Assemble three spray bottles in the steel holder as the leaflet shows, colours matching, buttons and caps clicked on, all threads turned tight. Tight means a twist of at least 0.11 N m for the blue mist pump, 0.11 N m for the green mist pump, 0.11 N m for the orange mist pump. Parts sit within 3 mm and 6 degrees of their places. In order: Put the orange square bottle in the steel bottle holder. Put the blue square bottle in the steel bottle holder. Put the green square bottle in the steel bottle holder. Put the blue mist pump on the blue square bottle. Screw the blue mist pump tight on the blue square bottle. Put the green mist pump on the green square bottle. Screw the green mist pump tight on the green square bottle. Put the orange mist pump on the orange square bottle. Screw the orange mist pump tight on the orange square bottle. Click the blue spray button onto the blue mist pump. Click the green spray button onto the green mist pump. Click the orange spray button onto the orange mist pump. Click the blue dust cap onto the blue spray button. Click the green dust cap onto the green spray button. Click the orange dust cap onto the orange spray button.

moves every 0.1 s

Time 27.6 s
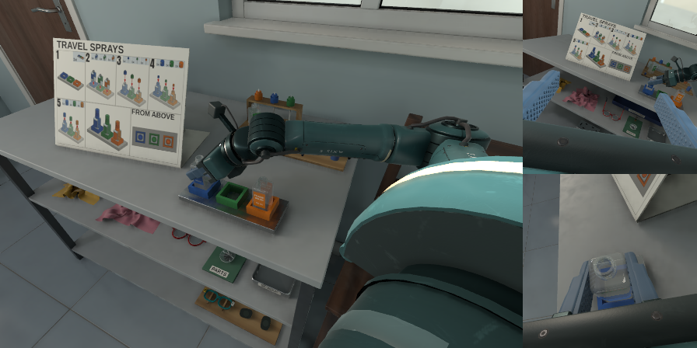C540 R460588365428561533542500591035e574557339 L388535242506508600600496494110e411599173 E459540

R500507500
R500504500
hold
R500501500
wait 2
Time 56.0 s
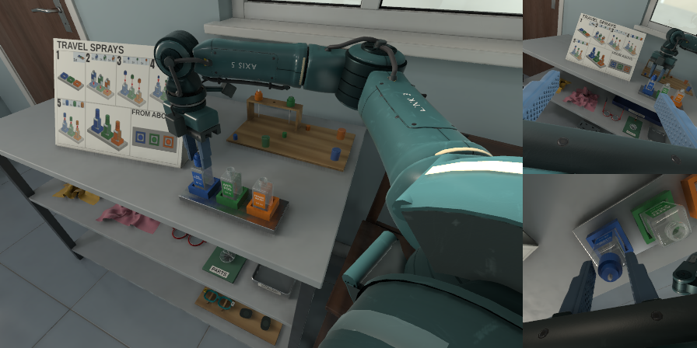C540 R464581363499600500581501441035e538531351 L387535242506508600600496494110e411599173 E459540

R500501500500447500500
R500500500500448500500
R500500500500447500500
R500500500500447500500
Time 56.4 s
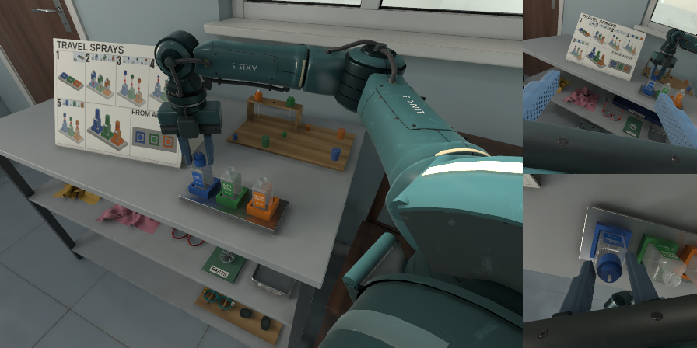C540 R464581363499600500599501513035e538532351 L388535242506508600600496494110e411599173 E459540

R500500500500448500500
R500500500500448500500
R500500500500447500500
R500500500500447500500
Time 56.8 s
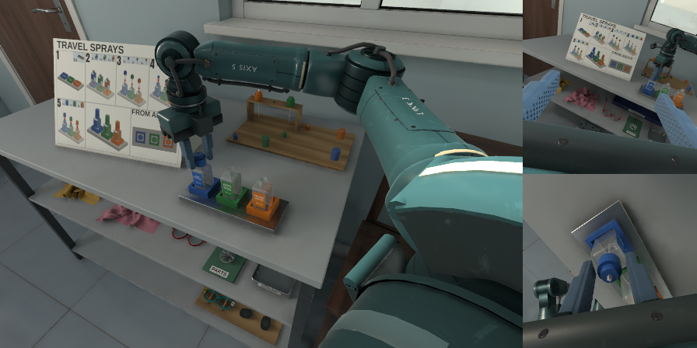C540 R464581363499600500563500578035e538533351 L388535242506508600600496494110e411599173 E459540

R500500500500448500500
R500500500500448500500
R500500500500448500500e499498500
R500500500500448500500
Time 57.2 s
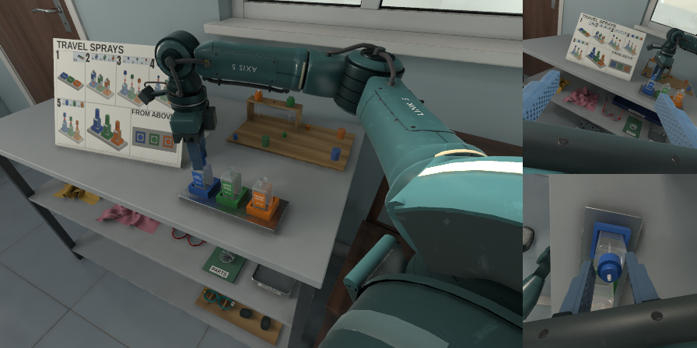C540 R464581363499600500493500600035e538534351 L388535242506508600600496494110e411599173 E459540

R500500500500447500500
R500500500500447500500
R500500500500448500500
R500500500500448500500
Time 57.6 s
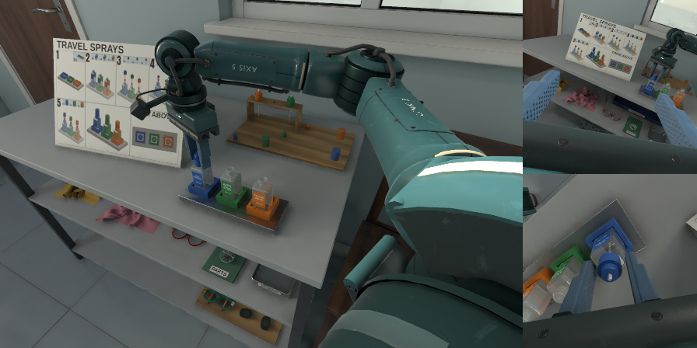C540 R464581363499600500426499568035e538534351 L388535242506508600600496494110e411599173 E459540

R500501500500451500500
R500500500500468500500
R500500500500487500500
hold
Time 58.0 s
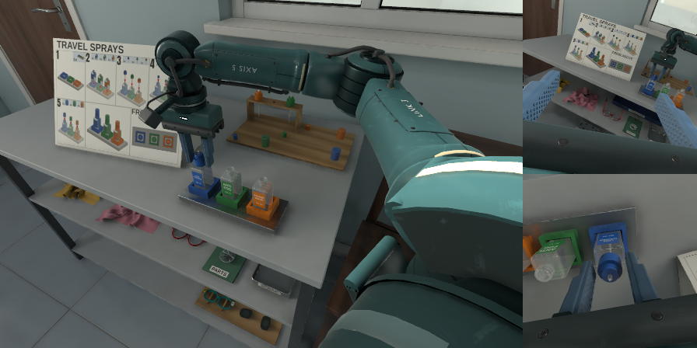C540 R464581363499600500406499535035e538535351 L388535242506508600600496494110e411599173 E459540

hold
R500500500500501500465
hold
hold
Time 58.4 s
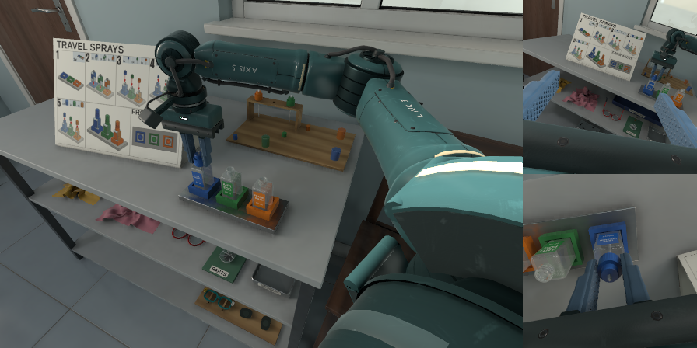C540 R464581363499600500407499536025e538535351 L388535242506508600600496494110e411599173 E459540

hold
R500500500500503500500
R500500500500521500500
R500500500500541500500e499497500
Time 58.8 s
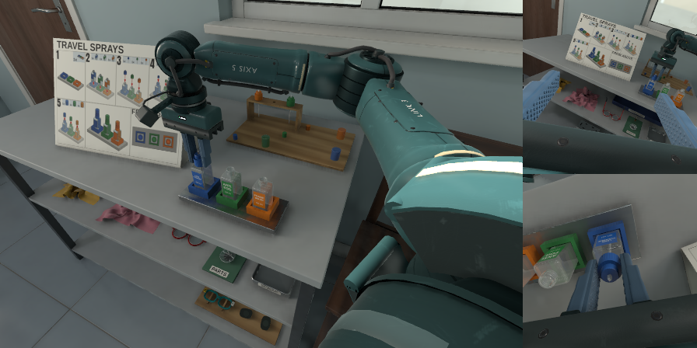C540 R464581363499600500415499553024e538535351 L388535242506508600600496494110e411599173 E459540

R500500500500550500500
R500500500500552500500
R500500500500553500500
R500500500500553500500
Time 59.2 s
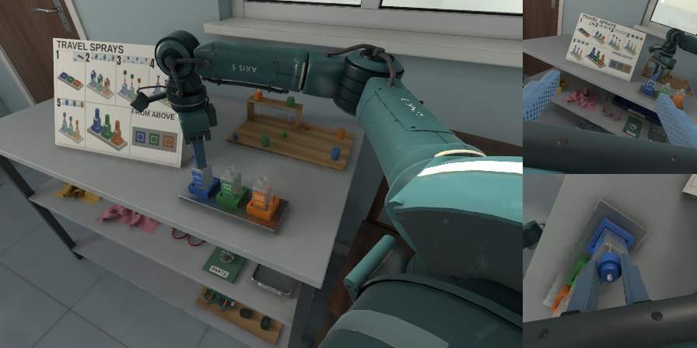C540 R464581363499600500466500594024e538534351 L388535242506508600600496494110e411599173 E459540

R500500500501553500500e500498500
R500500501501553500500
R500500501500553500500
R500501501500550501500
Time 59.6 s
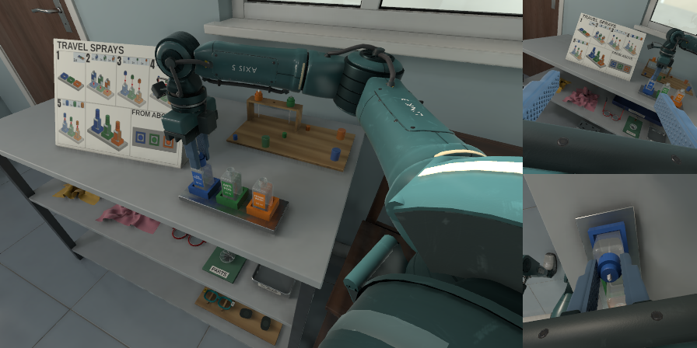C540 R464581363499600500540501592024e538534351 L388535242506508600600496494110e411599173 E459540

R500501500501539500500
R500500500501526500500e499497500
R500500500500519500500
R500500501500517500500
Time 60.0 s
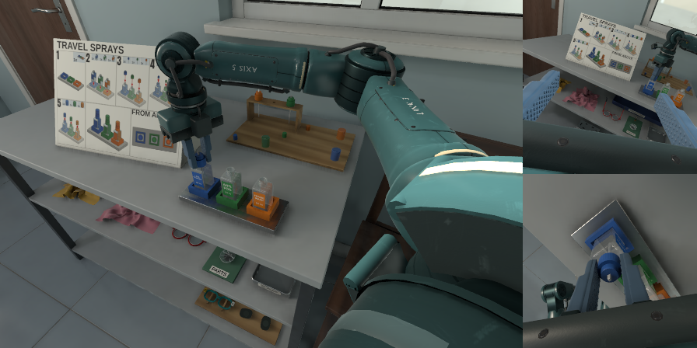C540 R464581363499600500576501565024e538533351 L388535242506508600600496494110e411599173 E459540

R500500501500517500500
R500500500501517500500
R500500500501518500500
R500500501500518500500
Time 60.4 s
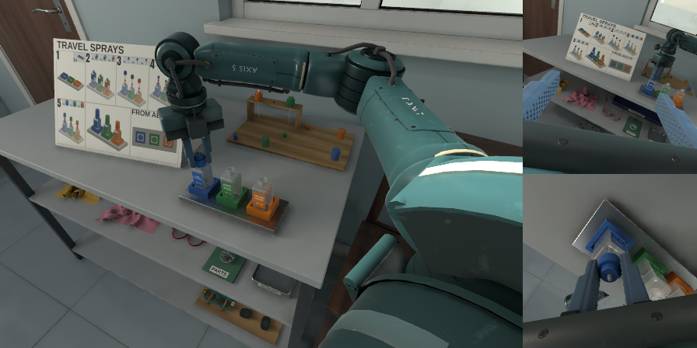C540 R464581363499600500591501541024e538533351 L388535242506508600600496494110e411599173 E459540

R500500501500517500500
R500500500501517500500
R500500500501517500500
R500500501500518500500
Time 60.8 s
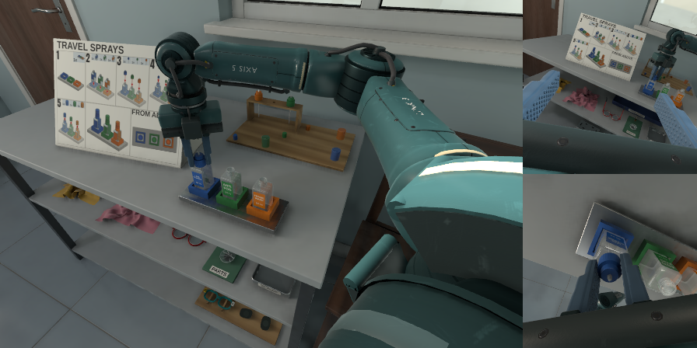C540 R464581363499600500598501520024e538534351 L388535242506508600600496494110e411599173 E459540

R500500501500517500500
R500500500501517500500
R500500500501517500500
R500500501500517500500e499497500
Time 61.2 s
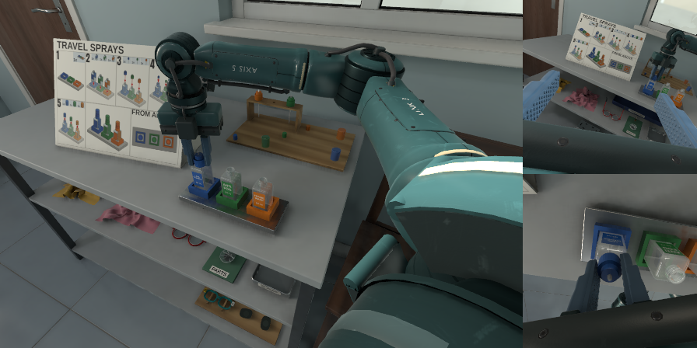C540 R464581363499600500600501492024e538534351 L388535242506508600600496494110e411599173 E459540

R500500501500517500500
R500500500501518500500
R500500500501518500500
R500500500500517500500
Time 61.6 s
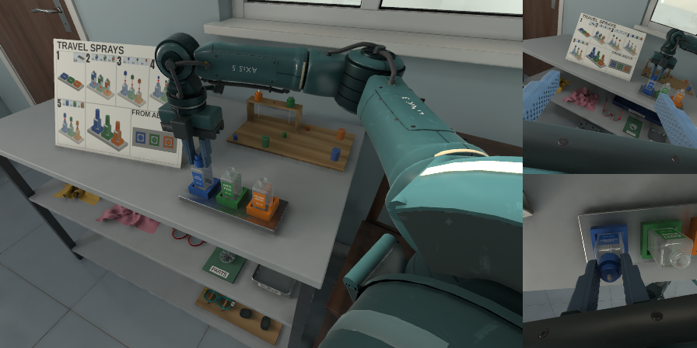C540 R464581363499600500594501467024e538533351 L388535242506508600600496494110e411599173 E459540

R500500501500517500500
R500500500500517500500
R500500500500517500500
R500500500500520500500
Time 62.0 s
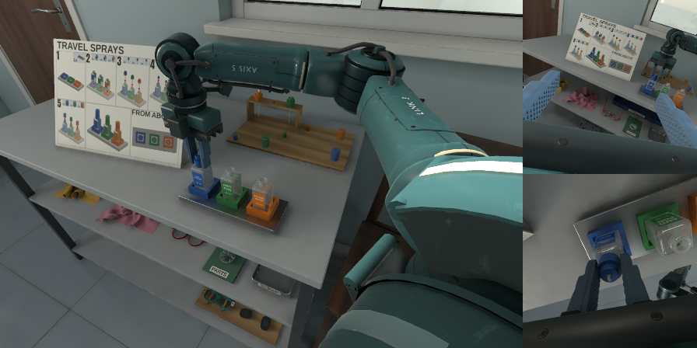C540 R464581363499600500583501445024e538533351 L388535242506508600600496494110e411599173 E459540

R500500500500532500500
R500500500500544500500e499497500
R500500501500550500500
R500500501501549500500
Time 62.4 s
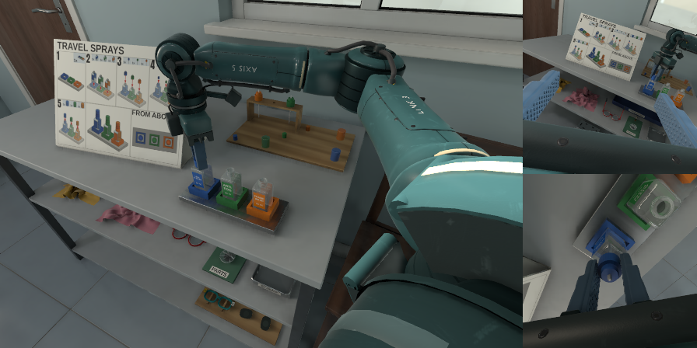C540 R464582363499600500535500406024e538533351 L388535242506508600600496494110e411600173 E459540

R500500500501532500500
R500500500500513500500
hold
hold
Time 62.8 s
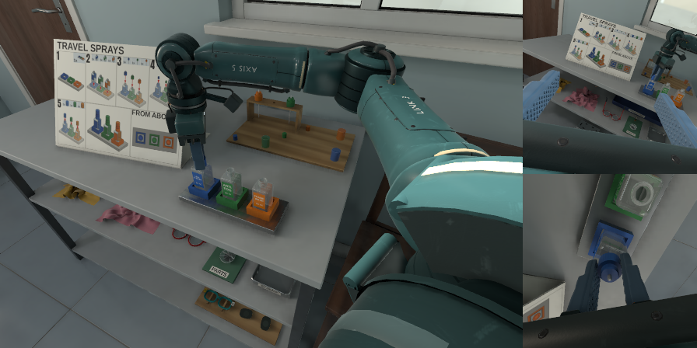C540 R464582363499600500516500401024e538533351 L388535242506508600600496494110e411600173 E459540

R500500500501500500511
hold
hold
hold
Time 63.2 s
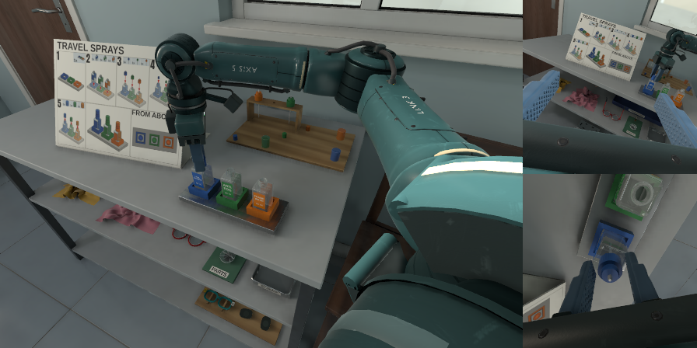C540 R464582363499600501516501401035e538533351 L388535242506508600600496494110e411600173 E459540

R500500500500496499500
R500500500500477499500
R500500500500457500500
R500500500500447500500
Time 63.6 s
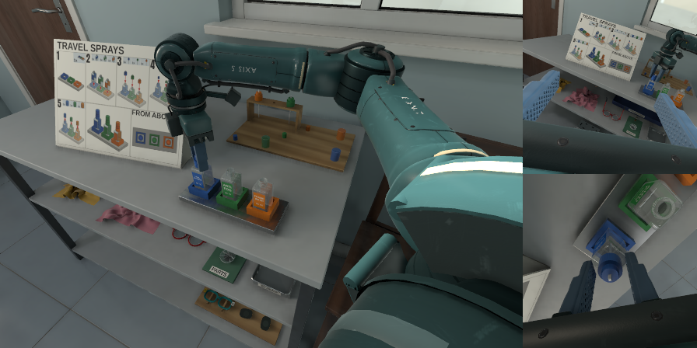C540 R464582363499600501554501416035e538533351 L388535242506508600600496494110e411600173 E459540

R500500500500445500500
R500500500500444500500e499499500
R500500500500444500500
R500500500500445500500
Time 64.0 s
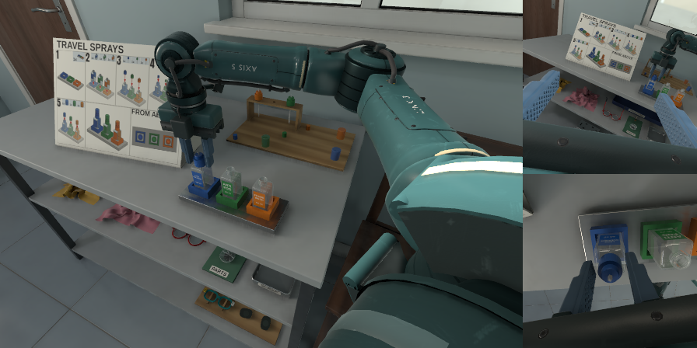C540 R464581363499600501598501480035e538533351 L388535242506508600600496494110e411599173 E459540

R500500500500444500500
R500500500500444500500
R500500500500445500500
R500500500500445500500e499497500
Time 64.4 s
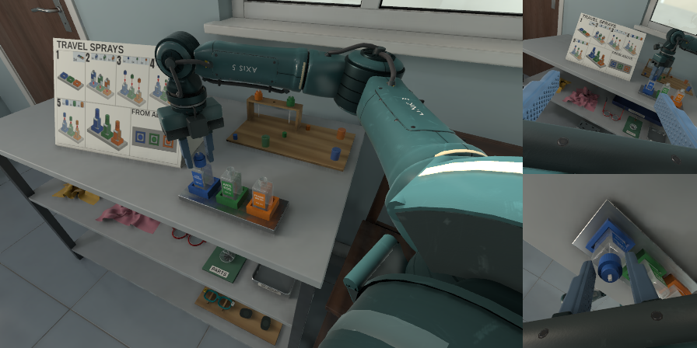C540 R464581363499600500582501557035e538534351 L387535242506508600600496494110e411599173 E459540

R500500500500444500500
R500500500500444500500
R500501500500444500500
R500500501500445500500
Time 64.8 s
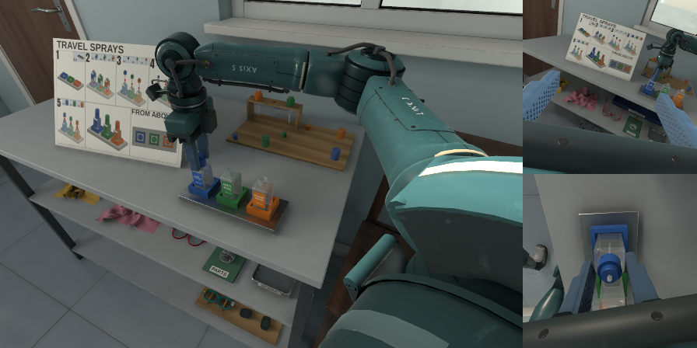C540 R464581363499600500526500596035e538533351 L388535242506508600600496494110e411599173 E459540

R500500500500444500500
R500500500500444500500
R500500500500444500500
R500500500500445500500
